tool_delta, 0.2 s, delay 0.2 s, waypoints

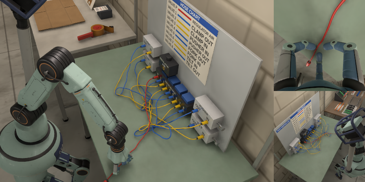R -86 1093 631, 0 100 0, 75 0 -67, 24, tips 0 -20 133, 18 10 132, -17 10 133. Base. Camera 1105, 0 70 72, 100 0 0

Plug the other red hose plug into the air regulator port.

R500500511500500500499t500500500i500500500m500500500 B500500500
